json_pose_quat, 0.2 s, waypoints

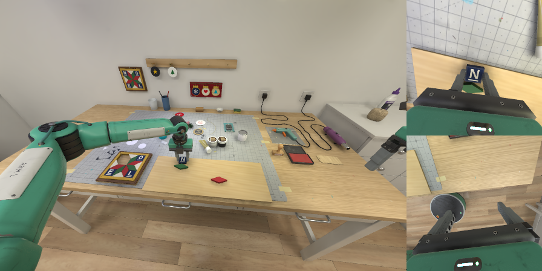R 408 -525 262, 0 0 -100, 0 -100 0, 110. L 632 127 28, 0 0 -100, 0 -100 0, 41. Base. Camera 141 1 563, 79 3 -61, 3 -100 0
{"right": {"position": [0.408, -0.525, 0.262], "rotation": [0.002, 1.000, 0.000, -0.002], "gripper": 0.110}, "left": {"position": [0.632, 0.127, 0.028], "rotation": [0.002, 1.000, 0.001, -0.002], "gripper": 0.041}, "base": [0.000, 0.000, 0.000]}

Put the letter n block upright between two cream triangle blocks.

{"left": {"position": [0.632, 0.128, 0.041], "gripper": 0.036}}
